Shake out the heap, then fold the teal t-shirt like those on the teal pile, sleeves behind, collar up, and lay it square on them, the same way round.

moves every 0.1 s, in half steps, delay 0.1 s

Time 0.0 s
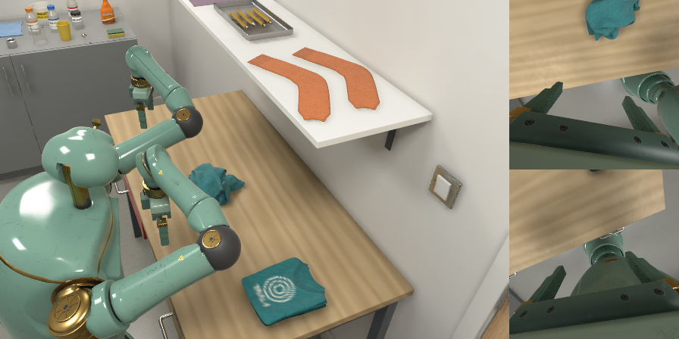C539 R446724465500600500525500403110e487677406 L414712583500600501500501400110e457681529

hold
R503498497499498498500 L502496499502500495500
R510496492500498496500 L508490499504500488500
R516496487501496493500 L514484498505500481500
R522496485503494490500 L519482499507500475500
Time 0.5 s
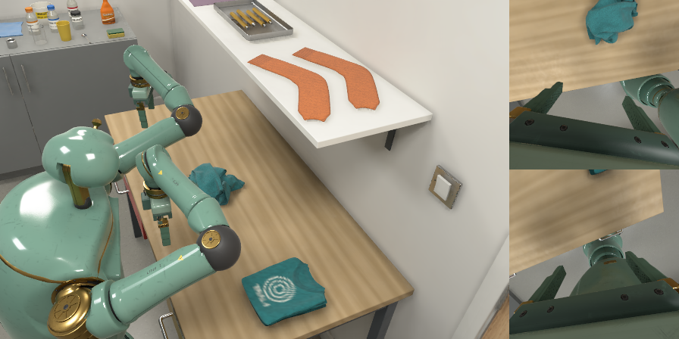C539 R447723464502600500526500403110e487676405 L416711584505600502500502400110e456679529

R524494484502494488500 L522478500508500471500
R526492483501492487500 L523476499509500468500
R527492481501492487500 L523474499508500467500
R530492479503492486500 L525472498509500464500
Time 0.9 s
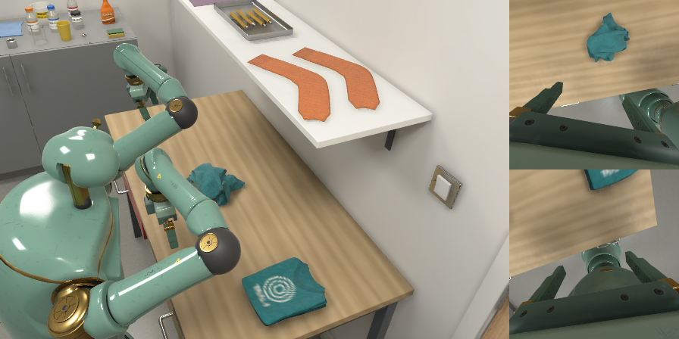C539 R452722461510599502531499405110e487673400 L420707583526596508501508400110e453672527

R532492478502492484500 L527470498509500464500
R533492480502492484500 L527470498511500463500
R530492479501492487500 L526470500510500461500
R530492479501492487500 L525470498508500462500
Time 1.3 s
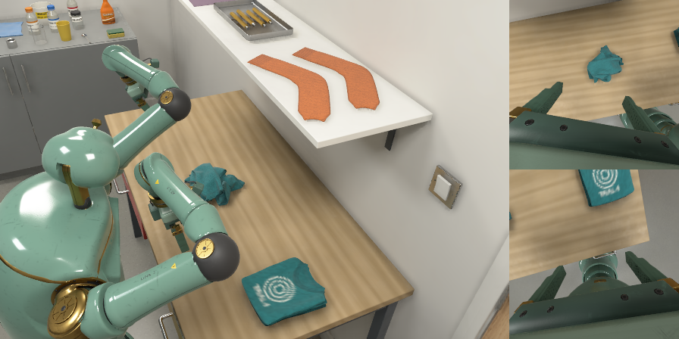C539 R459721457520598504536497407110e487669393 L426701583550585514503514401110e449664525

R531492481502492484500 L525470498509500464500e475460482
R529492482503492486500 L523468499510500466500e474462483
R526492483501492487500 L521470498509500468500e478470488
R524494484502494488500 L518474497508500471500e482478492
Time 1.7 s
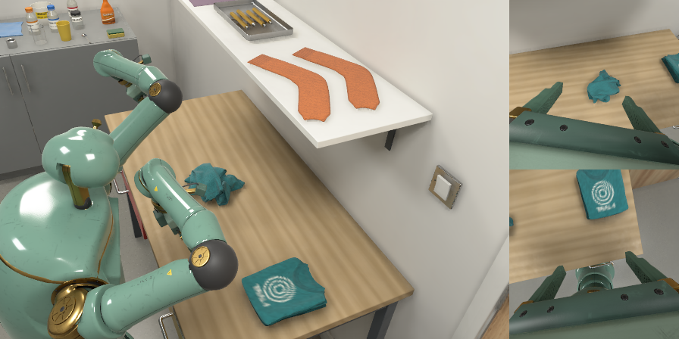C539 R465719453529595507541494409110e486667387 L431695583570569518507518402110e444656522

R523494486500496489500 L514478498507500474500e484482493
R518494486501496491500 L513480499506500478500e487484495
R511494491 L508486499505500485500
R505496496501498497500 L504492498501500493500
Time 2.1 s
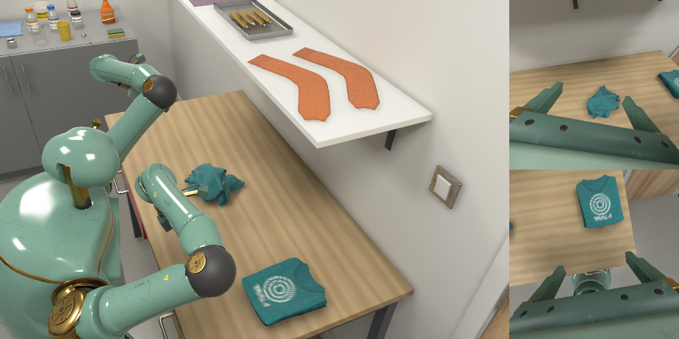C539 R470718450536593509544492410110e485665382 L435691583581555521511521403110e441652521

hold
hold
hold
B500502500
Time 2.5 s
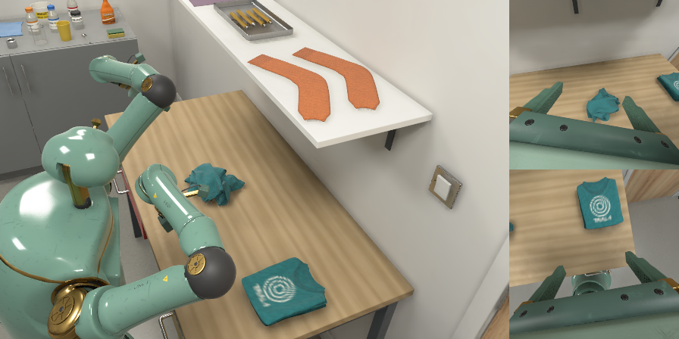C539 R470718450536593509544492411110e485665381 L435690583582553521511521403110e441651520

B499506502
B498513503
R497500503 B497520505
B496526507
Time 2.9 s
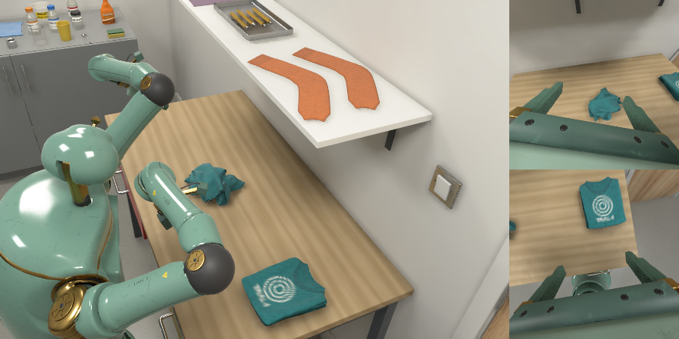C539 R469718453536593510545492411110e484665383 L433690586582553522512521403110e439651523

B495531508
B495537509
B494542510
B493546512
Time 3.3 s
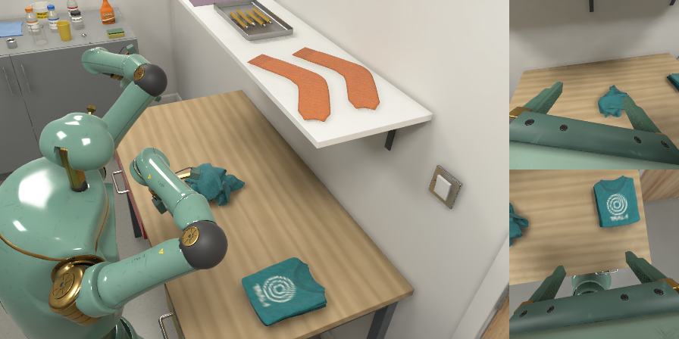C539 R463718468536593511547492412110e481665398 L424690600581553524514521403110e432651536

B493550513
B492553513
B492554513
B492555514
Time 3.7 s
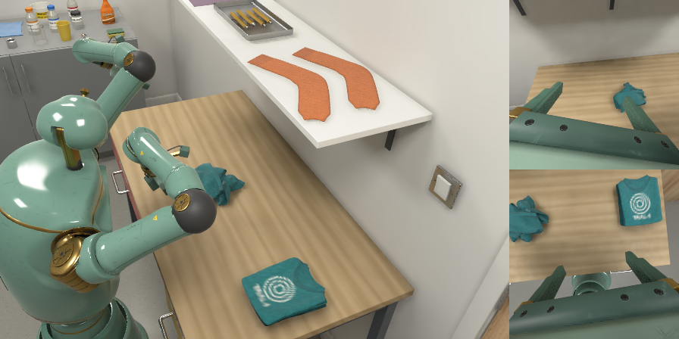C539 R453718491535593512550492414110e474665420 L409690621580553527518521404110e421651557

B492555514
B492554513
B492552513
B492550513
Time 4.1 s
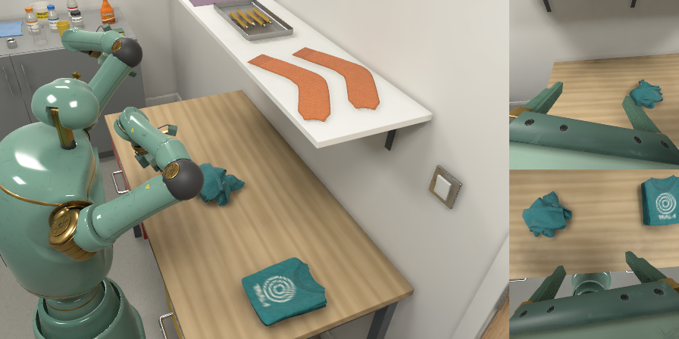C539 R442718515535593513553492416110e465665445 L393690644579553530522521405110e407651579

B493546512
B494543510
B495538509
B495532508
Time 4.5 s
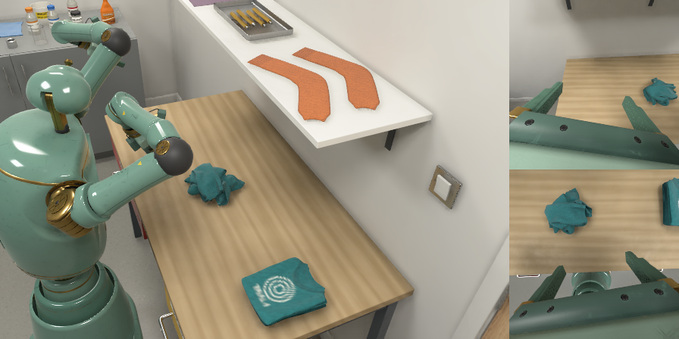C539 R432718535535593514556492418110e457665466 L378690662578553532525521405110e394651598

B496526507
B497520505
B498514504
hold
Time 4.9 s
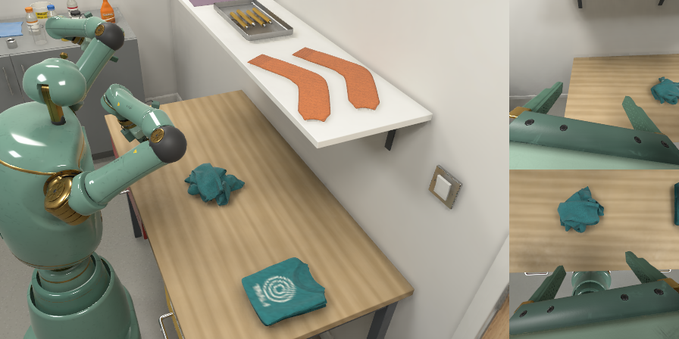C539 R426718545534593515558492419110e452665478 L370690671578553534526521406110e386651609

hold
hold
hold
hold
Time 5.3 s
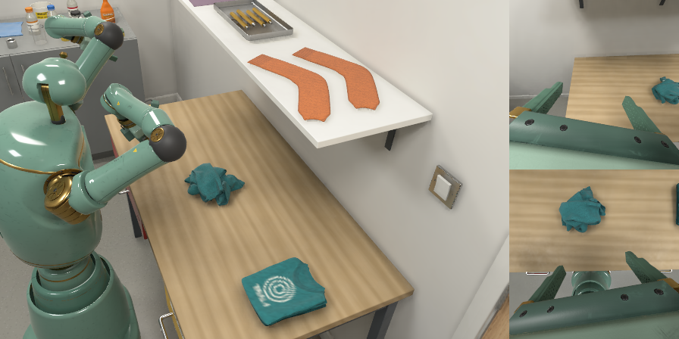C539 R426718546534593515558492419110e451665480 L370690671578553534527521406110e385651611

hold
hold
R517512493497498503500
R534526488495494509500
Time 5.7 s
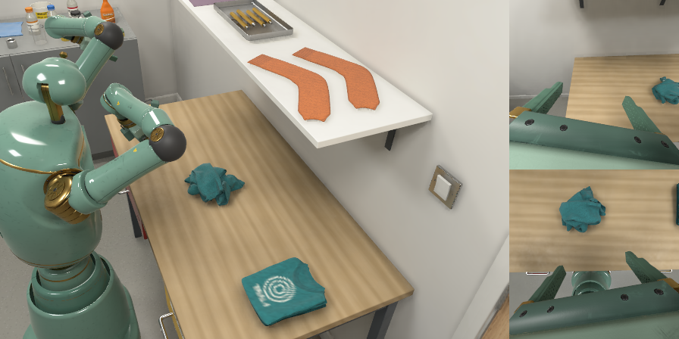C539 R426718546534593515558492419110e451665480 L369690671578553534527521406110e385651611

R549538482494492511500
R556542479494490511500
R562546477492488512500
R566550475491488515500
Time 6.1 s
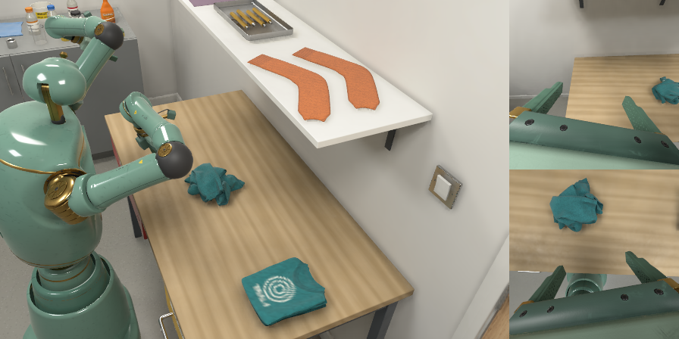C539 R436726542526596512564493423110e456672472 L370690671578553534527521406110e385651611

R569554474491488515500
R572554475491488515500
R572554475489488515500
R569552474491488515500
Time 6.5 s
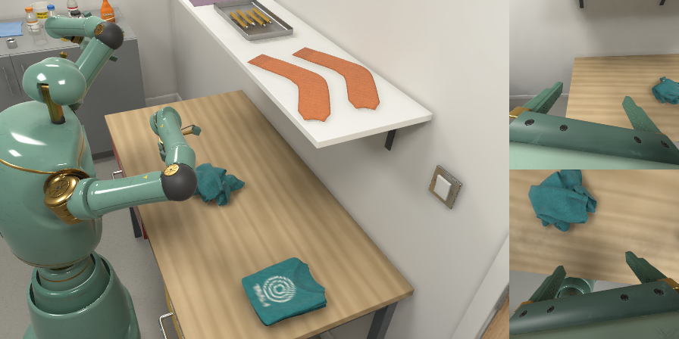C539 R451738537514599507571496430110e459681462 L369690671578553534527521406110e385651611

R566548475493488514500
R560544478492490512500
R553538481491492510500
R542530487494494507500e498488505
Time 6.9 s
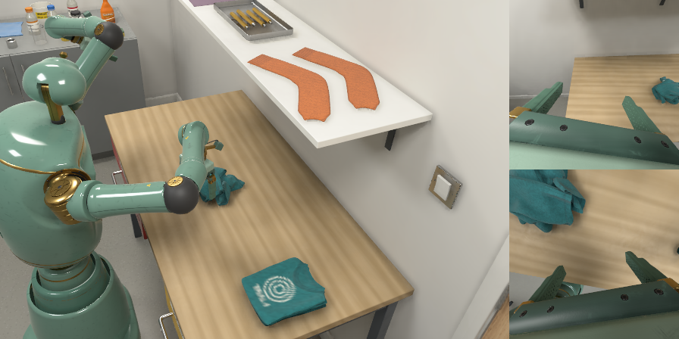C539 R465748532503600502577499436110e460688458 L369690671578553534527521406110e385651611

R523516493497496503500e494472507
hold
R499498498
hold
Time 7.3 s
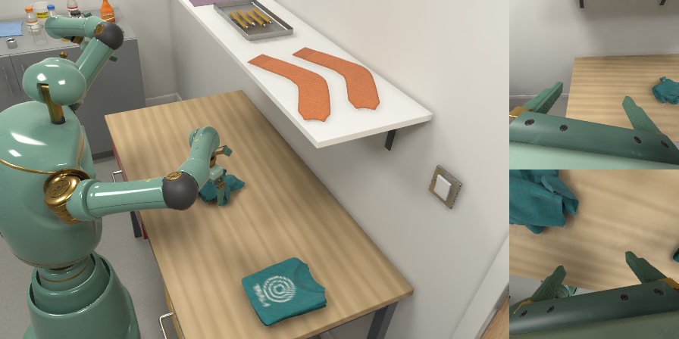C539 R469751530500600500579500438110e460685459 L369690671578553534527521406110e385651611

hold
hold
hold
R498498501
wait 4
L494502500501498502500
L486506503500496506500
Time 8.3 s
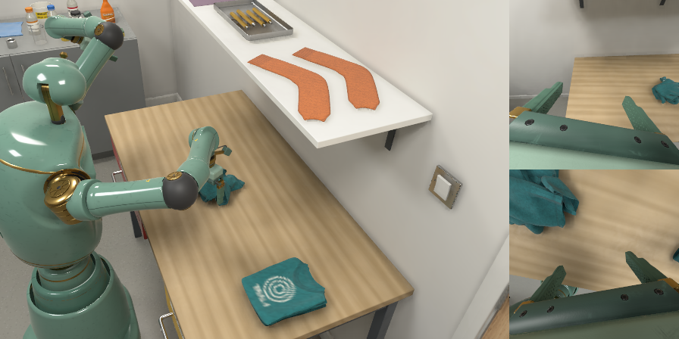C539 R469751530500600500579500438110e460685459 L369690671578553534527521406110e385651611

L479508506500494511500
L471512509502492514500
L462516513502490521500
L454518514502488525500
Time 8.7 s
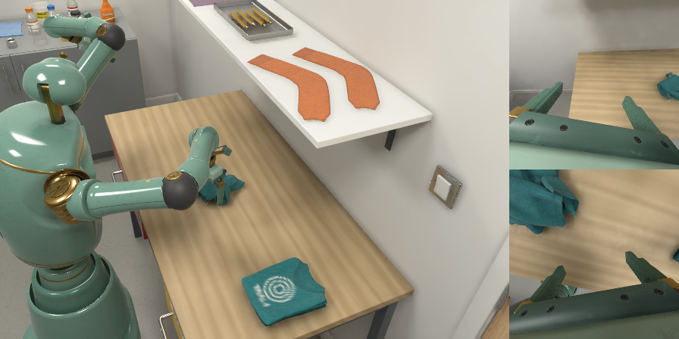C539 R469751530500600500579500438110e460685459 L366692673572558537529524407110e386653613

L443516514502486532500
L434516512504484535500
L427512510504482542500
L419506509504478546500
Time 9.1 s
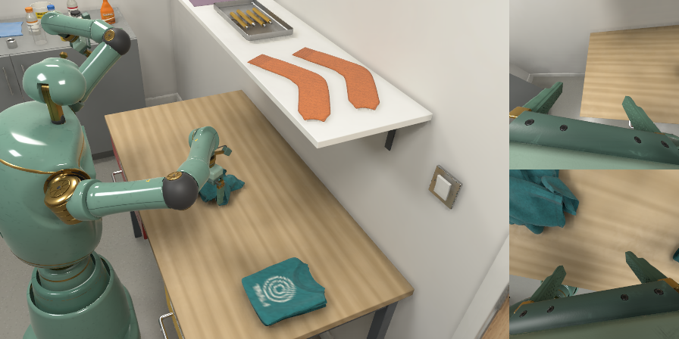C539 R469751530500600500579500438110e460685459 L354695676554571545532532411110e389660618

L413496505502478553500
L408484501503476559500
L405470495505476565500
L411454489505476571500e507586545
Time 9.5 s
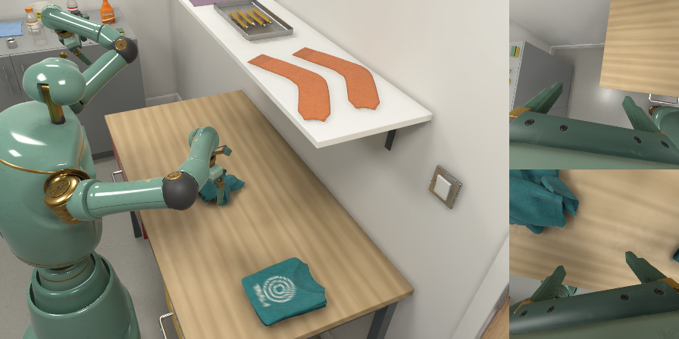C539 R469751530501600500579500438110e460685459 L337695677517583552531546417110e392671626

L419436481506474578500
L432416476506474584500
L453398469506474588500
L481382464508474594500e483606537
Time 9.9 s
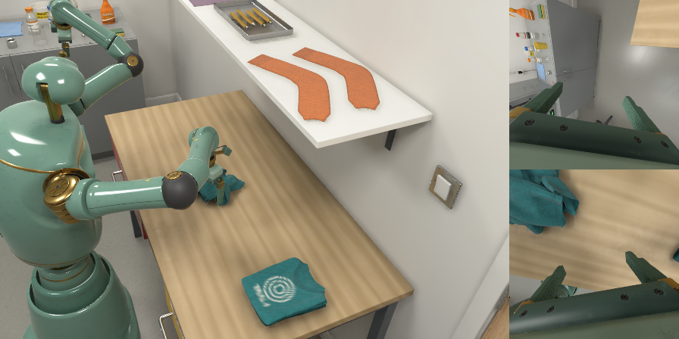C539 R469751530501600500579500438110e460685459 L320682674464575555515563423110e393689634

L515370462508474600500e474614537
L554364458509474607500e464614534
L599370457510476610500e455612527
L646386456513480616500e444612523
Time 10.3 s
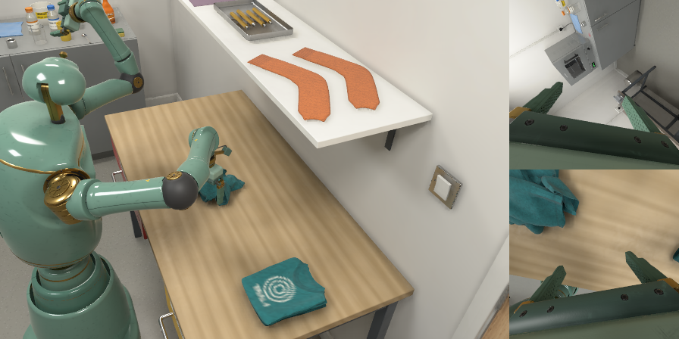C539 R469751530501600500579500438110e460685459 L323656666416528546482566427110e389710641

L694414456512482620500e432610519
L735456456514484624500e422604515
L767510456517488627500e411596510
L792570448521494632500e405586506
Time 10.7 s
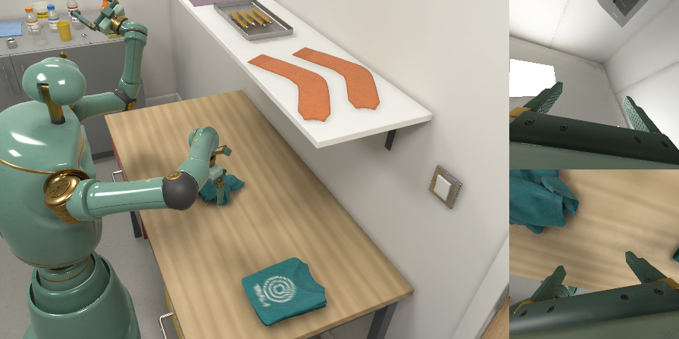C539 R469751530500600500579500438110e460685459 L361639656420450534444541428110e377732645

L799622434528504631500e416566502
L795652412538518625500e442540500
L783670389544534618500e474516500
L760682375544542614500e498500501
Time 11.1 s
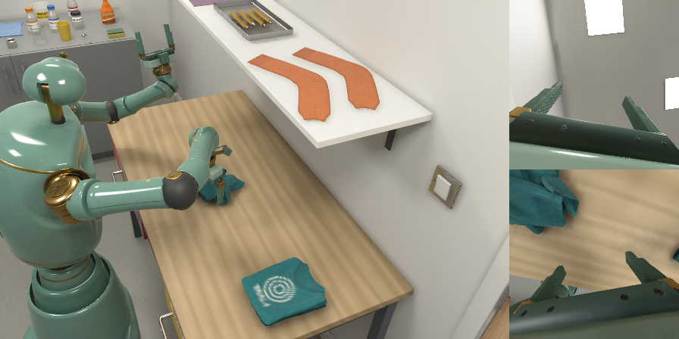C539 R469751530501600500579500438110e460685459 L421661642492402517426494433110e362746645

L720670378537544606500e514488503
L670630388527538593500e524474505
L630584395522534580500e532464509
L601560398521532572500e536458509
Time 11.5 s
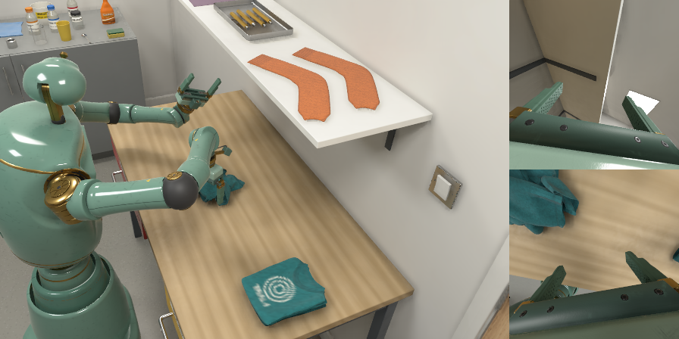C539 R469751530501600500579500438110e460685459 L467694617560421484427455449110e364745644

L580556400520530570500e535454507
L561560400521528567500
L540566402525528566500
L523574408526528565500
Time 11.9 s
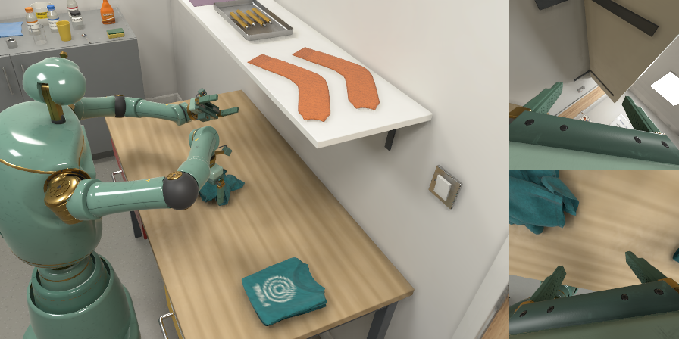C539 R469751530501600500579500438110e460685459 L485707596583461460445430454110e372737645

L506576420528526564500e531448502
L488578429530522563500
L472576438532522563500
L463572457534518557500
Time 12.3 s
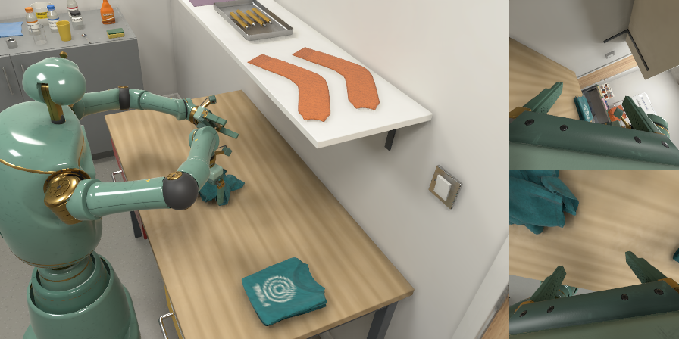C539 R469751530500600500579500438110e460685459 L487724579581508442470421447110e378727645

L453570469535518555500
L445566481536516552500e520456496
L439558494535514548500
L438550506536514546500
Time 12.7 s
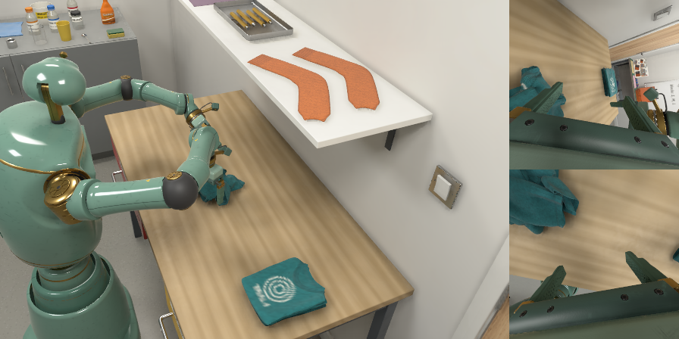C539 R469751530500600500579500438110e460685459 L478739573562552441493429430110e383717645

L437538515536512541500
L438532523537510539500e513458490
L440524529536510535500e511462491
L444516533534508531500e510462492
